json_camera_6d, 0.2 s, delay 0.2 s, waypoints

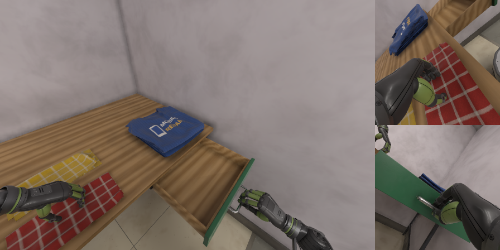R 219 307 569, -65 10 76, -41 -88 -24, 3, tips 15 39 124, 21 57 126, 4 58 125, -13 58 122, -28 52 109. L -380 275 462, -1 81 59, -67 43 -61, 45, tips 15 -17 124, 21 -77 125, 4 -78 125, -12 -77 121, -28 -79 109. Base. Head 0 36. Camera 1295, 0 -81 -59
{"right": {"position": [0.219, 0.307, 0.569], "rotation": [-0.640, 0.466, -0.611, -0.413, -0.879, -0.238], "gripper": 0.003, "thumb": [0.015, 0.039, 0.124], "index": [0.021, 0.057, 0.126], "middle": [0.004, 0.058, 0.125], "ring": [-0.013, 0.058, 0.122], "little": [-0.028, 0.052, 0.109]}, "left": {"position": [-0.380, 0.275, 0.462], "rotation": [0.746, 0.399, -0.533, -0.666, 0.433, -0.608], "gripper": 0.045, "thumb": [0.015, -0.017, 0.124], "index": [0.021, -0.077, 0.125], "middle": [0.004, -0.078, 0.125], "ring": [-0.012, -0.077, 0.121], "little": [-0.028, -0.079, 0.109]}, "base": [0.000, 0.000, 0.000], "head": [0.000, 0.628]}

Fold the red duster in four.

{"right": {"position": [0.222, 0.307, 0.565], "rotation": [-0.645, 0.463, -0.607, -0.417, -0.880, -0.228], "gripper": 0.000, "thumb": [0.020, 0.077, 0.102], "index": [0.019, 0.031, 0.114], "middle": [0.005, 0.046, 0.120], "ring": [-0.012, 0.050, 0.119], "little": [-0.028, 0.052, 0.109]}, "left": {"position": [-0.380, 0.281, 0.466], "rotation": [0.746, 0.400, -0.533, -0.666, 0.433, -0.607], "gripper": 0.046, "thumb": [0.015, -0.017, 0.124], "index": [0.021, -0.077, 0.125], "middle": [0.004, -0.077, 0.125], "ring": [-0.012, -0.077, 0.121], "little": [-0.028, -0.079, 0.109]}, "base": [0.000, 0.000, 0.000], "head": [0.000, 0.630]}
